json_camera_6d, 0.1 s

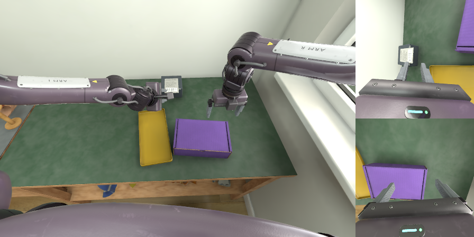R 186 -20 637, 0 58 82, 100 -6 4, 110. L -63 -105 700, 32 -19 93, 0 98 20, 32. Base. Head 6 54. Camera 670, 0 -58 -82
{"right": {"position": [0.186, -0.020, 0.637], "rotation": [-0.071, -0.814, 0.577, 0.997, -0.059, 0.040], "gripper": 0.110}, "left": {"position": [-0.063, -0.105, 0.700], "rotation": [0.947, 0.065, -0.313, -0.001, 0.980, 0.199], "gripper": 0.032}, "base": [0.000, 0.000, 0.000], "head": [0.098, 0.948]}

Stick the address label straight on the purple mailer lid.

{"right": {"position": [0.186, -0.019, 0.638], "rotation": [-0.071, -0.814, 0.577, 0.997, -0.059, 0.040], "gripper": 0.110}, "left": {"position": [-0.063, -0.120, 0.713], "rotation": [0.926, 0.121, -0.358, 0.005, 0.943, 0.333], "gripper": 0.032}, "base": [0.000, 0.000, 0.000], "head": [0.098, 0.948]}
